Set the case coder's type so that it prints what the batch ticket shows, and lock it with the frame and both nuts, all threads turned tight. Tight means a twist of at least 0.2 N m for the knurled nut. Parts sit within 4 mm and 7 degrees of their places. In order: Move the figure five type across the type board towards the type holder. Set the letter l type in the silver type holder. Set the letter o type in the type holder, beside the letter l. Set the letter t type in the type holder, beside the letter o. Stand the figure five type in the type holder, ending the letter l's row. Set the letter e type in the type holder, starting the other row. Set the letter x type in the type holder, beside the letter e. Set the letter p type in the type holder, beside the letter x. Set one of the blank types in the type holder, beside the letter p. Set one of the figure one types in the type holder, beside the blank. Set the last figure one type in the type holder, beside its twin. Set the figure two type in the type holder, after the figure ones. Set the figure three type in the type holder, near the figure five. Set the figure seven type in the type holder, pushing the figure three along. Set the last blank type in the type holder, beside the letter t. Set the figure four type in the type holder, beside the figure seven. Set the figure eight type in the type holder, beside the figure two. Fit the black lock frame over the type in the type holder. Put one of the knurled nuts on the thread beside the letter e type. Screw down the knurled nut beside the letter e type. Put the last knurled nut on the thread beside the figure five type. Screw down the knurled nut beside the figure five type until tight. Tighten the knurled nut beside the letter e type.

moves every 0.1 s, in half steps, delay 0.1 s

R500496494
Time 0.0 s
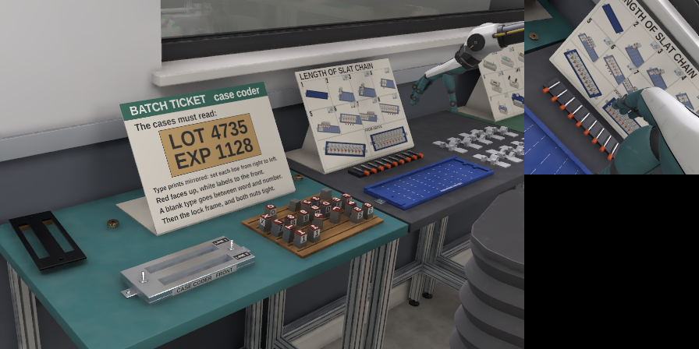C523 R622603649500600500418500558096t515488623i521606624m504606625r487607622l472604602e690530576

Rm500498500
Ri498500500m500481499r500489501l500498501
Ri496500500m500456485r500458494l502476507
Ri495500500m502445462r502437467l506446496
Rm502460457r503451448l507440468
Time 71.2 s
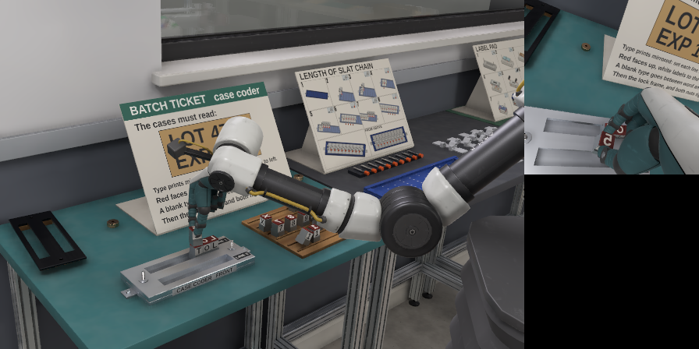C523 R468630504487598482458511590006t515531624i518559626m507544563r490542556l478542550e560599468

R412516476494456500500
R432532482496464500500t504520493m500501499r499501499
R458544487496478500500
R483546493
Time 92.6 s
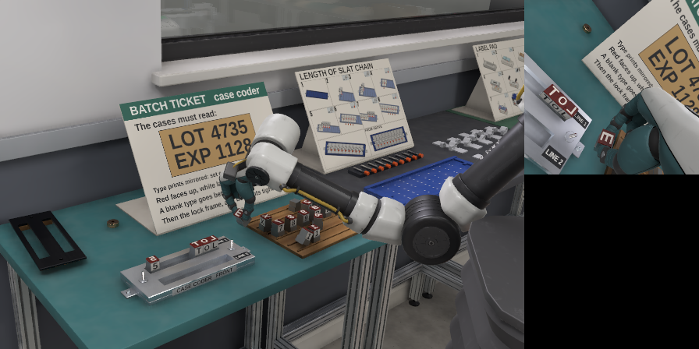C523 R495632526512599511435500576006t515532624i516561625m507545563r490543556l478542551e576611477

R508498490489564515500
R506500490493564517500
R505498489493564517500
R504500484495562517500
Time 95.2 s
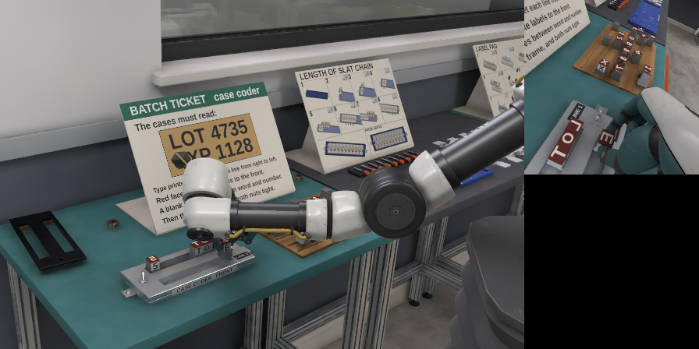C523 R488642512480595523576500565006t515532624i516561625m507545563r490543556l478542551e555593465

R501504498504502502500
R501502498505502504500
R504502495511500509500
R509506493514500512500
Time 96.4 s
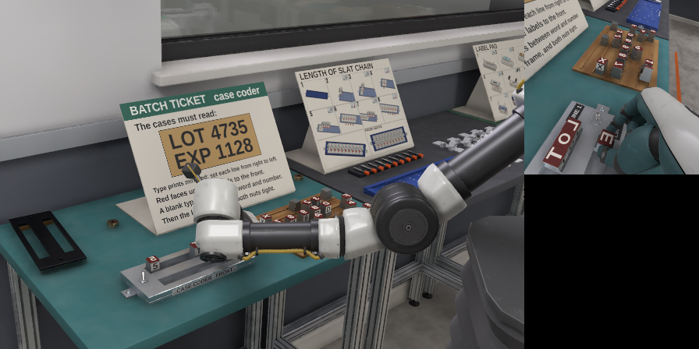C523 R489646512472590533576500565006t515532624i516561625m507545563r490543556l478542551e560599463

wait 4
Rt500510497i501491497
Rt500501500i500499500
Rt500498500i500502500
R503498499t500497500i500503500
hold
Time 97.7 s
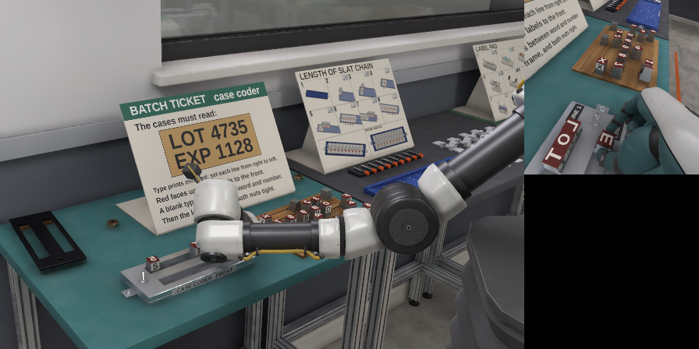C523 R489646513472590533576500565012t515528624i515565625m507545563r490543556l478542551e560599463

R504462500
R514446519498502499500
R528448548493504495500
R543460579489504491500i499501500m500499505r500500503l500498504
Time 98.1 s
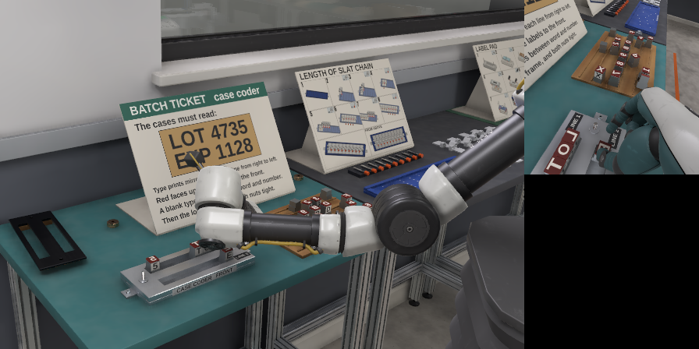C523 R492639517474591532577500564012t515528624i515565625m507545563r490543556l478542551e561600465

R550472594487506490500t500499500m500498507r500499503l500499503
R554480600486506488500i500501500m499499506r500498507l501498506
R554484598486506488500i500501500r500499503l500500503
R551488591487506490500m500500502r500500502l500500503
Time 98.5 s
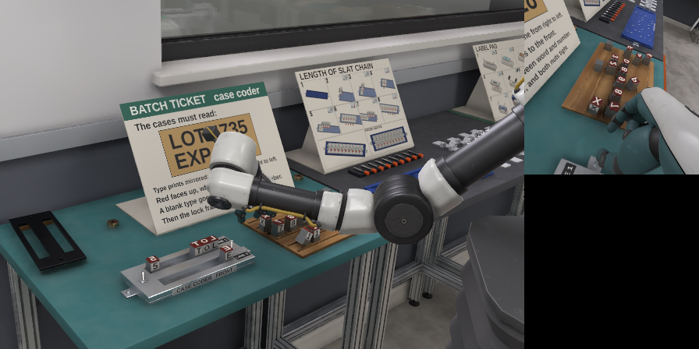C523 R502635536482596523579500561013t515527624i515567625m506543570r490541562l478540556e564601479

R545496579489506491500m500500502r500500502l500500502
R533508561492504492500m500500502
R522520542495502496500m500500502r500500502
R511522520m500500502r500500502l501500501
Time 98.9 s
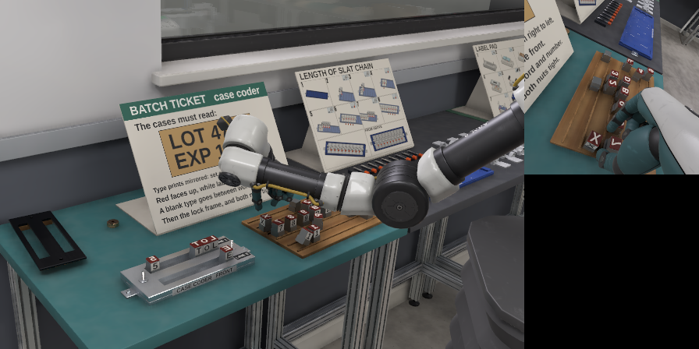C523 R509637549487598518581500558013t515527624i515567625m506543572r490541564l478540558e565600489

R505512504
R503502499m500501502l501499501
R503496499500500500500r500499501
hold
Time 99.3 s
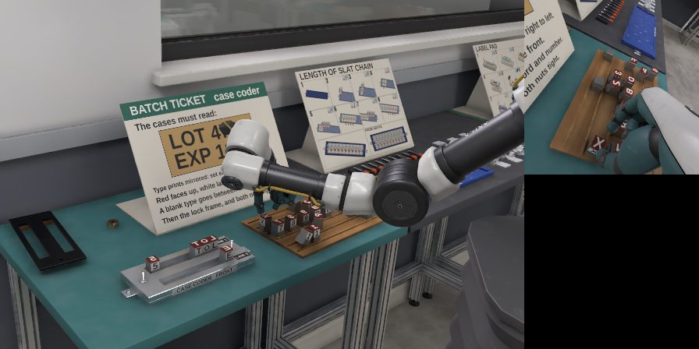C523 R509639550487598517581500558014t515527624i515567625m507543574r490540565l479539559e566600490

R501496498
R499504497501502498500
R496514498499502497500
R498520499
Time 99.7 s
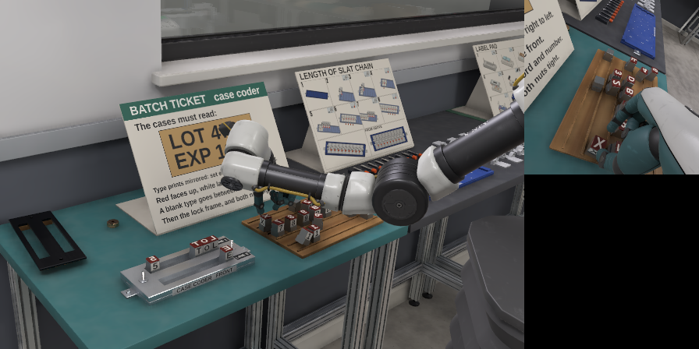C523 R509641550488598517582500558014t515527624i515567625m507544574r490540566l479539560e565599490

R499520502
R499516502
R500512500
R501506498
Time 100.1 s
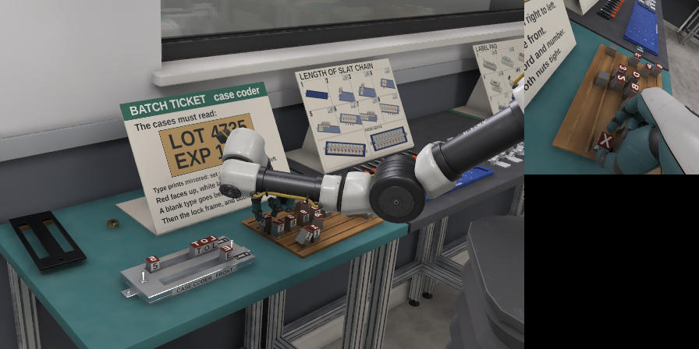C523 R508645551489598517582500558014t515527624i515567625m507544574r490540566l479539560e564598490

R501502498
R501498498
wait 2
Rt500504500i500496500
hold
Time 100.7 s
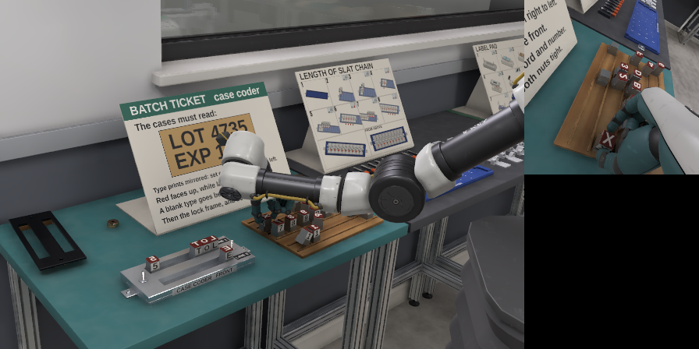C523 R508645551489598517582500558014t515527624i515567625m507544574r490540566l479539560e564598490

Rt500504500i500496500
Rt500504500i500496500
Ri500496500
Rt500501500i500499500
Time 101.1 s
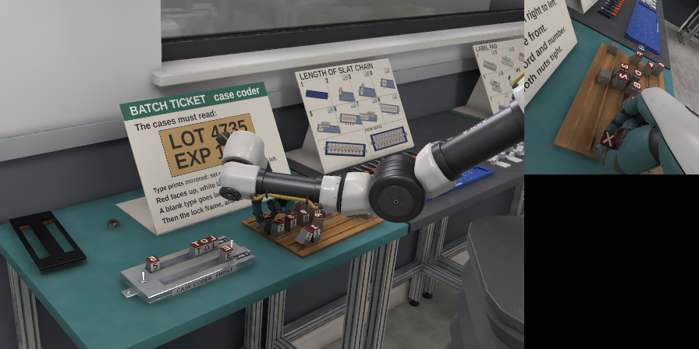C523 R508645551489598517582500558008t515531624i515563626m507544574r490540566l479539560e564598490

Rt501508498i501492498m500500498r500500499l500500499
Rt502515495i503485495m500500497r500500497l500500497
Rt502519493i503481493m500500497
Rm500500497r500500497l501500497
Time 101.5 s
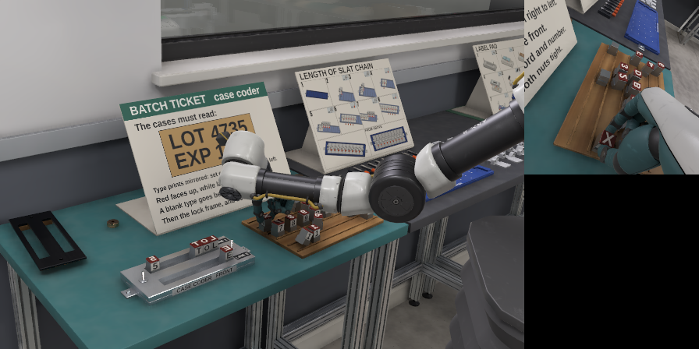C523 R508645551489598516582500558005t515533624i516561625m507544572r490540563l479539557e564598490

R501484498t502519493i503480492m500500497r500500497l501501497
R502460496m500500497
R499436493500494500500m500500497r500500497l500500498
R494424482499484502500m500500497l500500498
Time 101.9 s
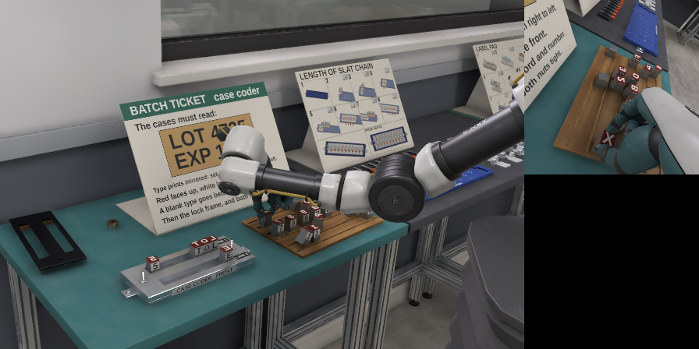C523 R508640550488598516581500559005t515533624i515561625m507544568r490540560l479540554e564598490

R488432471499470502500m500500497r500501497l500500498
R482458460498456504500
R475480455497448503500m500500497l500501499
R474492452497446503500r499501499l500501499
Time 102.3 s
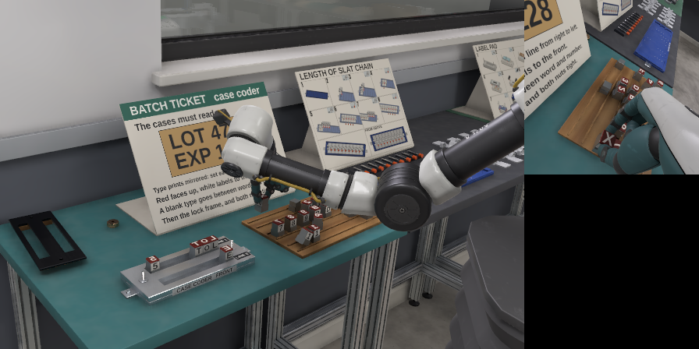C523 R504631544483598511563502578005t515533624i515561625m507544565r490541557l479540552e568603487

R472494452497444501500
R474498452497446501500m500501499r500501499l500501499
R474496454497446503500
R474496454495446502500
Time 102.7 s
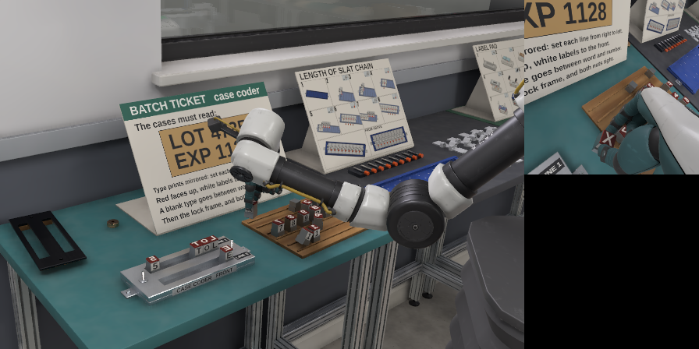C523 R499630535480598502531505595005t515533624i515561625m507545563r490542556l478541551e572607481

R472494454495444502500r499502499
R472496452496444500500
R472496452496446500500
R472496454496446500500
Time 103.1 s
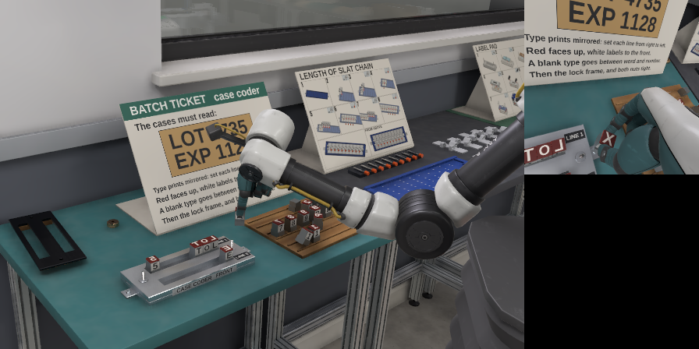C523 R493630525481598491494508599005t515533624i515561625m507545563r490543556l478542551e574610478

R472496454496446500500
R472496454496444500500
R472496452496446500500
R472500454496448498500
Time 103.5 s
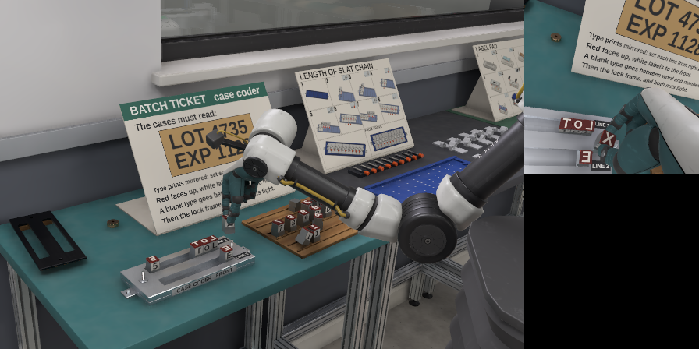C523 R487630516487597482458511590005t515533624i515561625m507545563r489543556l478542551e574610476

R474514459496454498500
R479532467496462498500
R488544478498476499500
R496546488500488500500
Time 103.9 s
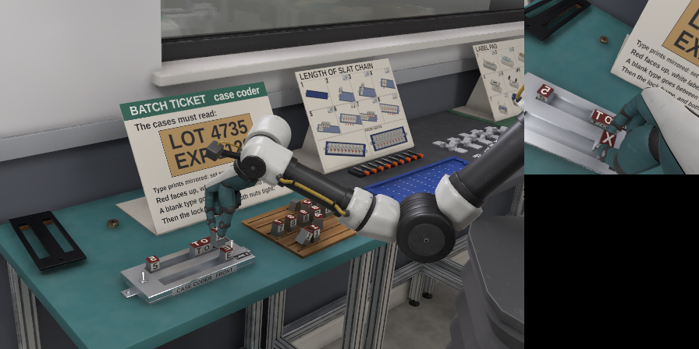C523 R483636510494597477437514576005t515533624i515561625m507545563r489543556l478542551e574610476

R502536494
hold
hold
R501496498
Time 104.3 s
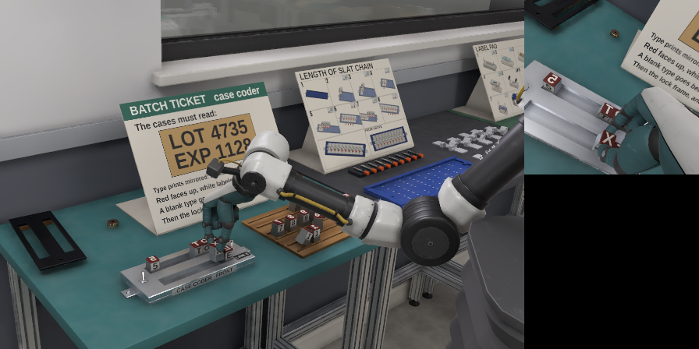C523 R483641509494597477436514575005t515533624i515561625m507545563r489543556l478542551e575611475

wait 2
R503500499
R504504500499502502500
R506508502
R504506502501502503500
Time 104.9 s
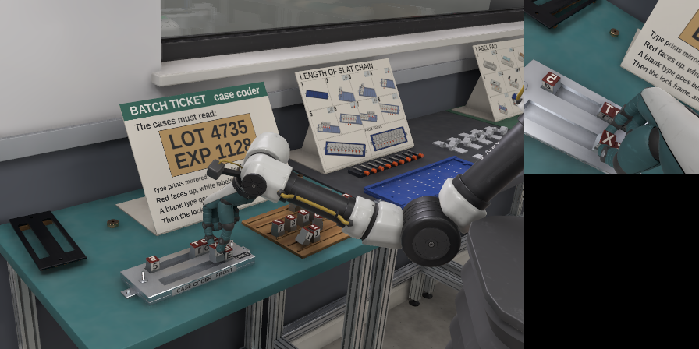C523 R483642510493597477436514576005t515533624i515561625m507545563r489543556l478542551e576611475

R502504501503502503500
R503502499508500506500
R505500493513500510500
R509502493514500512500
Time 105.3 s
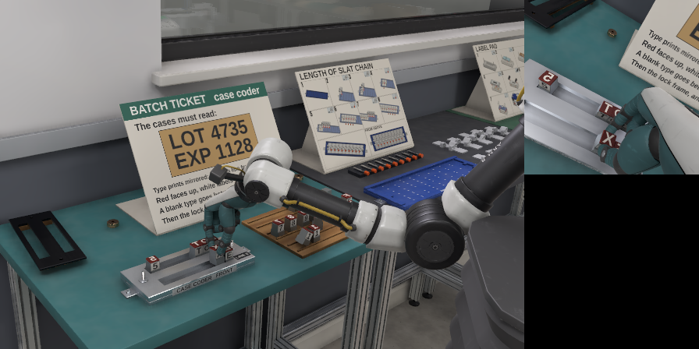C523 R483644510489598481436508576006t515533624i515561625m507545563r489543556l478542551e578613474

R509506493512500512500
R508506497
R507504499503500503500
R506502502
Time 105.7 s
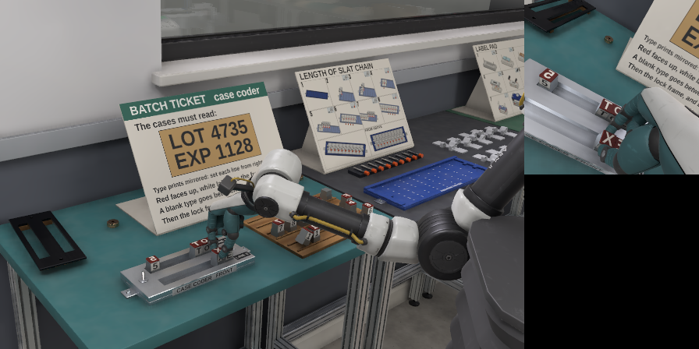C523 R485645510484598487436500577006t515533624i515561625m507545563r489543556l478542551e582615471

hold
R503498499
hold
hold
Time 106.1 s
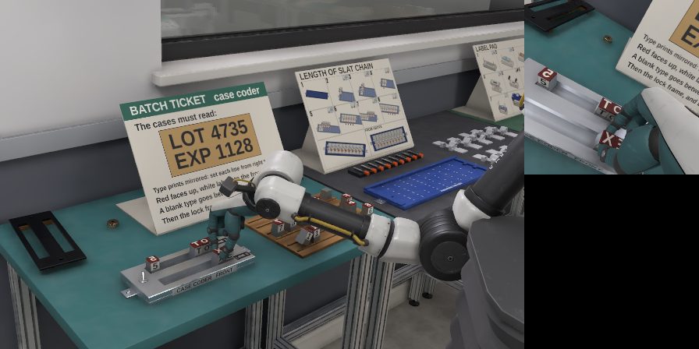C523 R485645510484598487436500577006t515533624i515561625m507545563r489543556l478542551e583615472

Rt501510497i502490497
Rt499500500i500499500
Rt500498500i500502500
Rt500496500i499504500
hold
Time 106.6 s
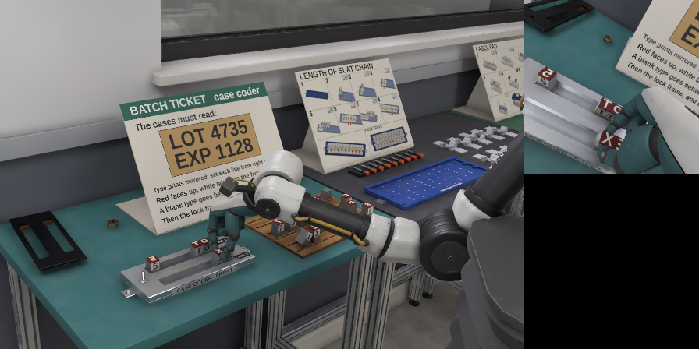C523 R485646510484598487436500577009t515530624i515563625m507545563r489543556l478542551e583615472

hold
Ri500502500m500498503r500498504l500499504
Rt500499500m500497505r500499504l500499503
R503484499m499500506r500498507l501498506
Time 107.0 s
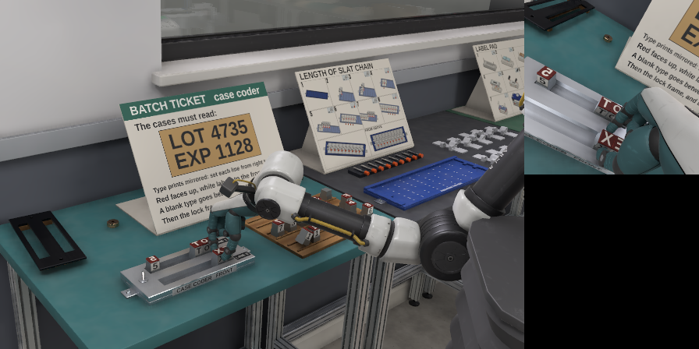C523 R485646510484598487436500577012t515528624i515566625m507544565r490542558l478541553e583615472

R506462500503498499500m499500504r500499504l501499503
R522448514507490494500r500501503l500500503
R548452535512478488500m500500502r500500502l500500502
R573468554518468482500m500500502r500500502
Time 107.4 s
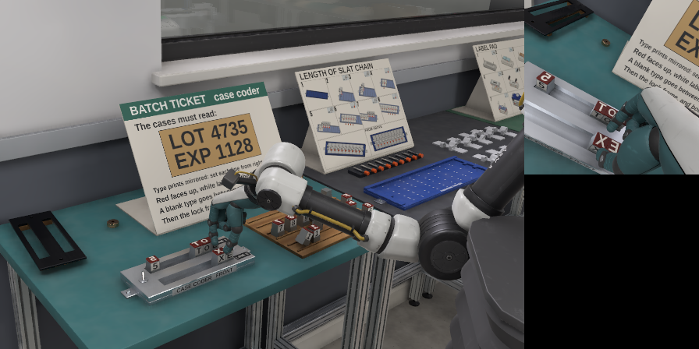C523 R488639512487598489433499574013t515527624i515567625m506543569r490542563l478540557e584616475

R586478564524462480500m500500502
R592486566526460478500m500500502r500500501l501500501
R592488564528460479500m500500502r500499501
R592490564529460482500m500500502
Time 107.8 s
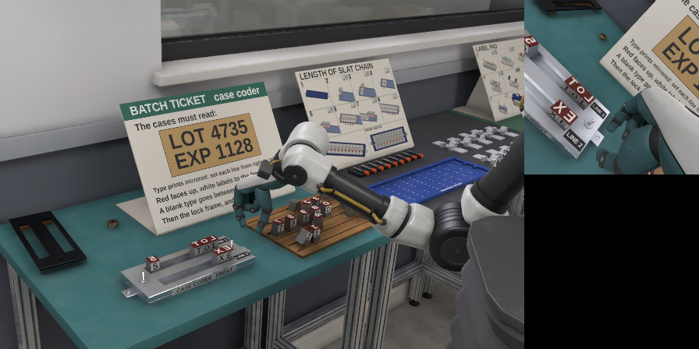C523 R504636525501600503416499555013t515527624i515567625m506543572r490541565l478539559e596618489

R594490565530458484500r500499501
R594492565530458486500m500501502
R592494564528460490500
R586498560527464492500
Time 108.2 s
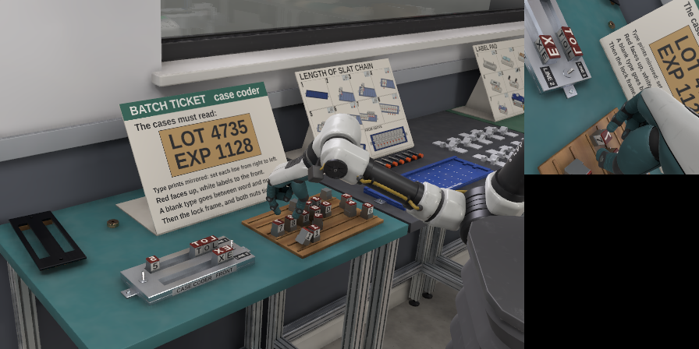C523 R523635539508597525404500529013t515527624i515567625m506543574r490540566l479539559e620612509

R575504553526468496500
R556514538519476497500
R537526526512484498500
R518526514507492499500
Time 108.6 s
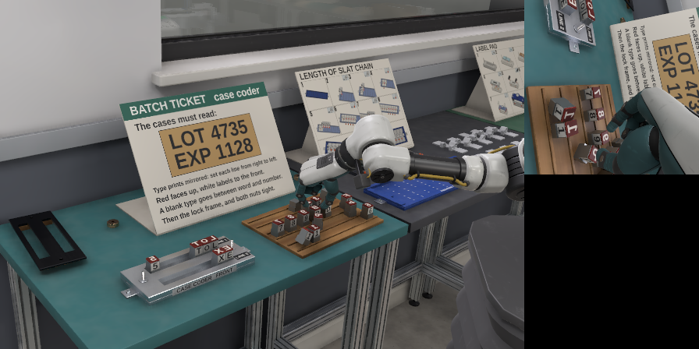C523 R537636550504591541400500509013t515527624i515567625m506543574r490540566l479539559e639596526

hold
hold
R498498499500500500500
hold
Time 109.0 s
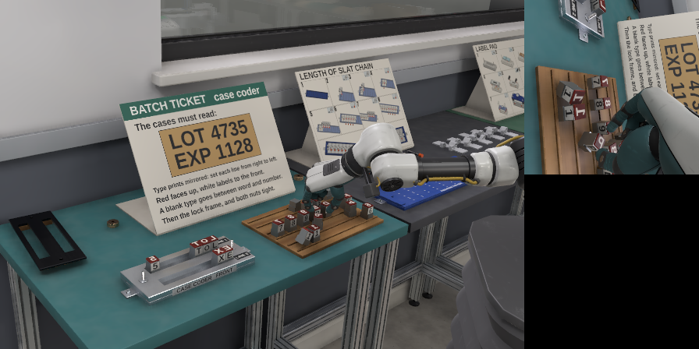C523 R538639551503590543400500507013t515527624i515567625m506543574r490540566l479539559e640596526

hold
hold
hold
R495498496
R493498495
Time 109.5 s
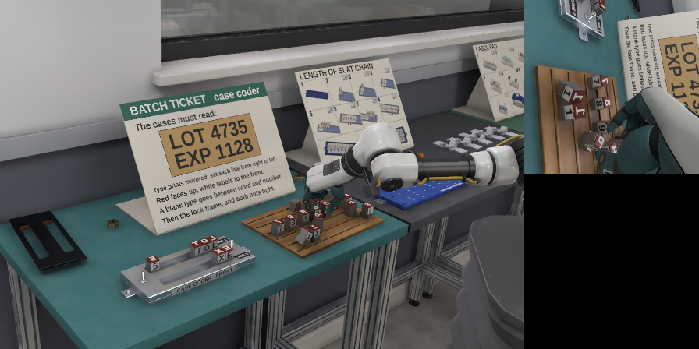C523 R538639552503590543400500507013t515527624i515567625m506543574r490540566l479539559e640596526

hold
hold
hold
R500508504
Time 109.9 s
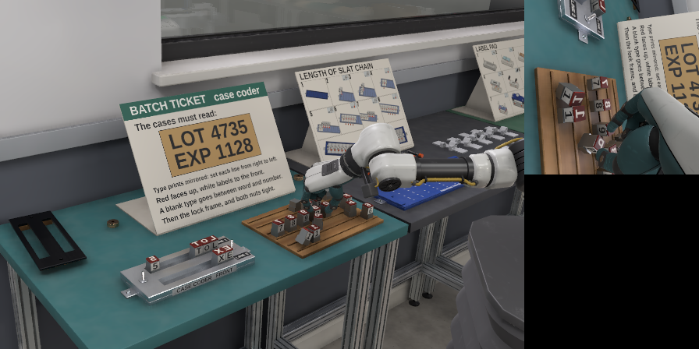C523 R538639551503590543400500507013t515527624i515567625m506543574r490540566l479539559e640597525

R500518511
R499524513
R498520510
R498516506
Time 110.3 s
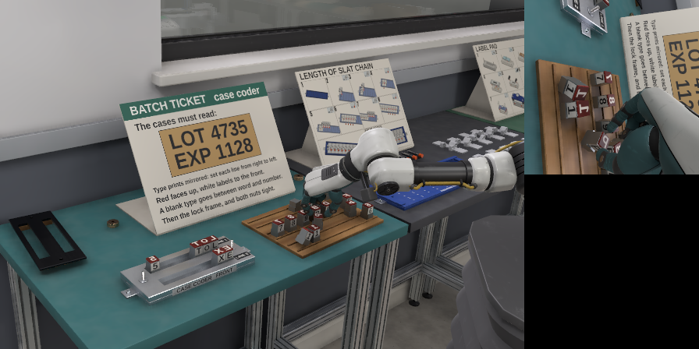C523 R538644554503591542400500507013t515527624i515567625m506543574r490540566l479539559e639599524

R498512504
R499506502
R500502500
R500500500
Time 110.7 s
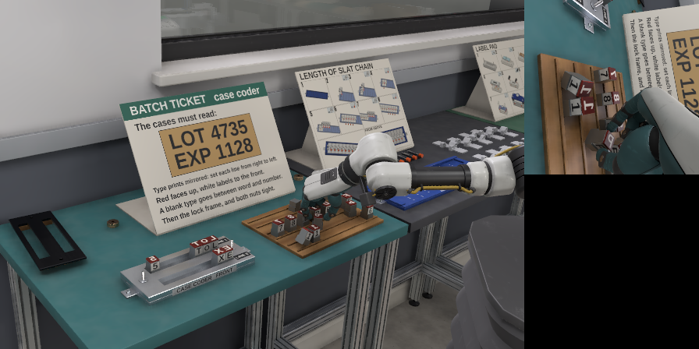C523 R538646555503590543400500507013t515527624i515567625m506543574r490540566l479539559e639600523

hold
hold
hold
Rt500504500i500495500
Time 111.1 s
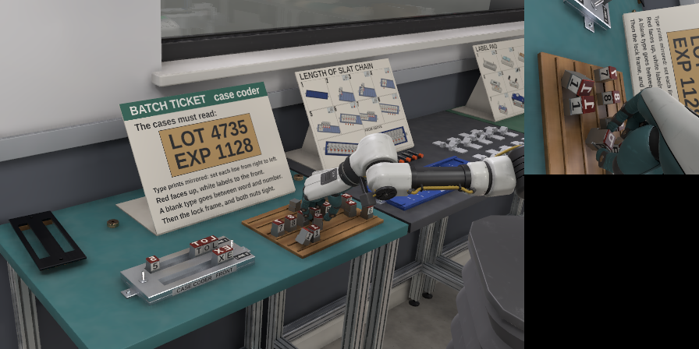C523 R538646555503590543400500507013t515527624i515567625m506543574r490540566l479539559e639600523

hold
Ri501495500
Rt500503500i501494500
Rt500499500i500498499
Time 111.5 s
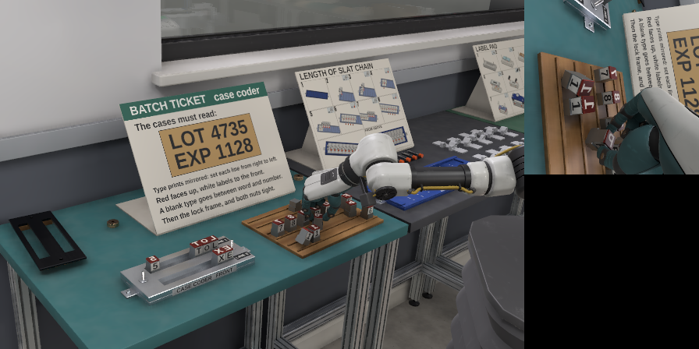C523 R538646555503590543400500507008t515530624i516562626m506543574r490540566l479539559e639600523

Rt501507498i501492497m500500499r500501499l500500499
Rt501515495i502486494m500500497r500500497l500500497
Rt502520493i503482493
R499484497m500500497r500500497l501501497
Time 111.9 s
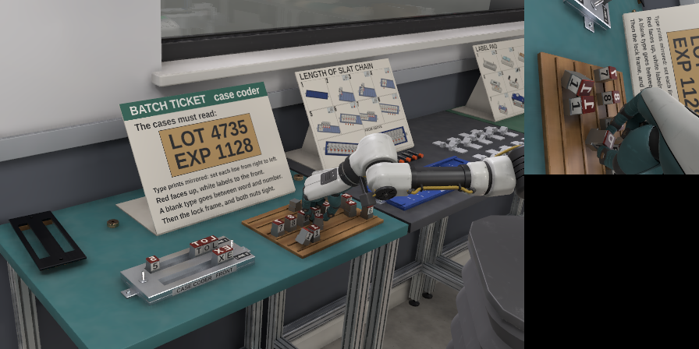C523 R538646555503590543400500507006t515531624i516560625m506544572r490540564l478539557e639600523

R499462497i503483494m500500497r500500497
R490440492498502499500m500500497l501501498
R476428479498508499500m500500497r500500497l500500498
R461436469499514497500
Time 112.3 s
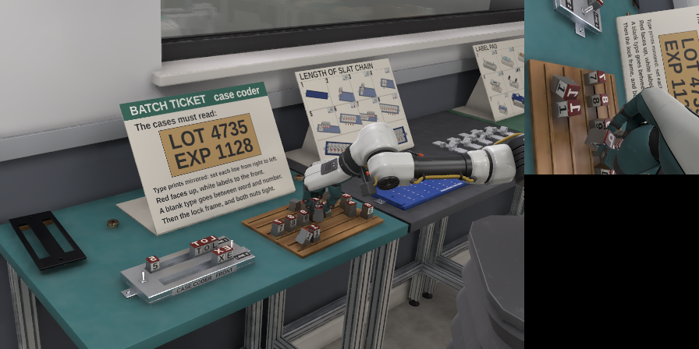C523 R536637553504591542400500509005t516532623i516560625m507544569r490540560l479541554e638595527

R450458460502518496500i503482493m500500497r500501497l500500498
R441478454500520496500
R437490448500522496500m500500497r500501498l500501498
R429492442500526496500
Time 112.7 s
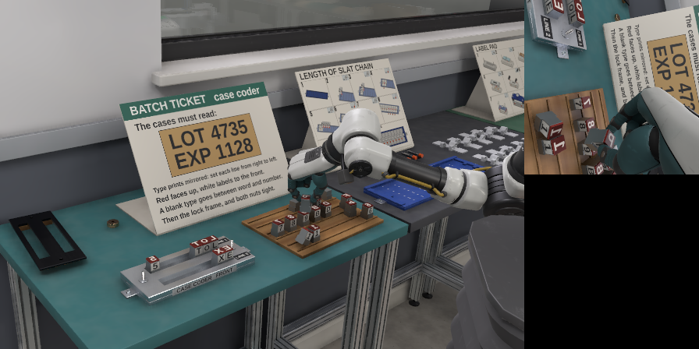C523 R526631546511591540403502522005t516532623i516560625m507544565r490541557l478541552e617613508

R421496435499530493500m500501497r500501499
R413494427499532493500
R409496423499534493500
R407494422498534495500t502517494r499501499
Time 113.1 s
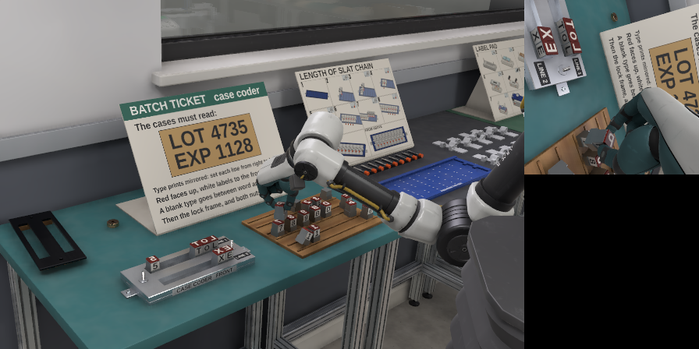C523 R510631532523591535410507542006t516532623i516560625m507545563r490542557l478541551e588617482

R409494423498534495500
R410494426498534495500
R410496426498534495500
R413500427497532497500
